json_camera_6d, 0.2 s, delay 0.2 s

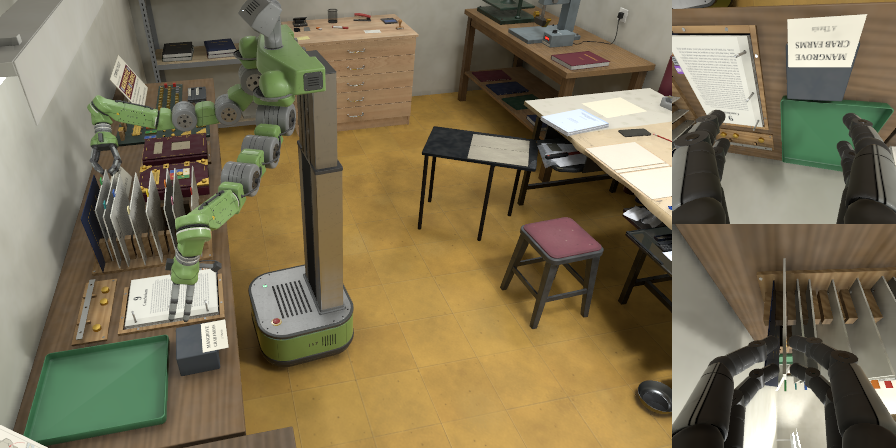R -855 -196 2011, 16 98 -14, 98 -13 16, 11, tips 18 -14 147, 18 13 147, -18 14 146, -18 -14 146. L -426 193 1466, -31 71 63, 18 69 -70, 126, tips 18 74 147, 18 -74 147, -18 -74 147, -18 74 147. Base. Camera 1208, -1 -81 -58
{"right": {"position": [-0.855, -0.196, 2.011], "rotation": [-0.142, 0.167, 0.976, 0.978, -0.131, 0.164], "gripper": 0.011, "thumb": [0.018, -0.014, 0.147], "index": [0.018, 0.013, 0.147], "middle": [-0.018, 0.014, 0.146], "ring": [-0.018, -0.014, 0.146]}, "left": {"position": [-0.426, 0.193, 1.466], "rotation": [0.932, 0.105, 0.347, 0.182, 0.693, -0.697], "gripper": 0.126, "thumb": [0.018, 0.074, 0.147], "index": [0.018, -0.074, 0.147], "middle": [-0.018, -0.074, 0.147], "ring": [-0.018, 0.074, 0.147]}, "base": [0.000, 0.000, 0.000]}

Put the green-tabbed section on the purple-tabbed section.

{"right": {"position": [-0.847, -0.173, 1.991], "rotation": [-0.147, 0.176, 0.973, 0.976, -0.136, 0.172], "gripper": 0.012, "thumb": [0.018, -0.014, 0.147], "index": [0.018, 0.014, 0.147], "middle": [-0.018, 0.015, 0.146], "ring": [-0.018, -0.013, 0.147]}, "left": {"position": [-0.426, 0.192, 1.466], "rotation": [0.932, 0.105, 0.348, 0.182, 0.693, -0.698], "gripper": 0.126, "thumb": [0.018, 0.074, 0.147], "index": [0.018, -0.074, 0.147], "middle": [-0.018, -0.074, 0.147], "ring": [-0.018, 0.074, 0.147]}, "base": [0.000, 0.000, 0.000]}
